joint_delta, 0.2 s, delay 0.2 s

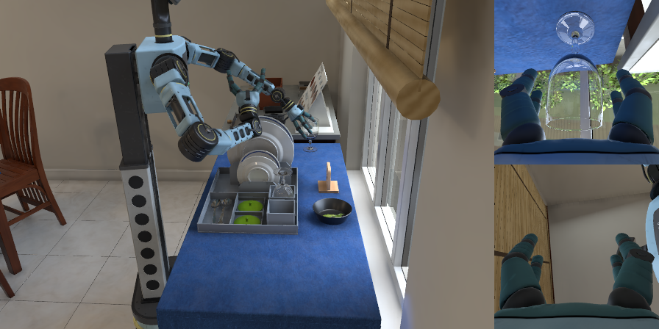R joints 24 57 -61 121 25 59 -57, 341 -56 1214, 4 71 70, -100 6 0, 110, tips 19 -63 131, 19 63 131, -19 63 131, -19 -63 131. L joints 68 43 -102 63 -84 14 79, 662 256 864, 63 -31 -71, 45 90 0, 112, tips 19 64 131, 19 -64 131, -19 -64 131, -19 64 131. Torso joints 782. Base. Camera 194 -1646 1591, 8 90 -42, 99 -10 -4

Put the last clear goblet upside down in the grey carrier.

R517514499508487481516491t500505500i500495500m500496500r500504500 L502500498501497500505478t500488500i500512500m500512500r500488500 B500500500
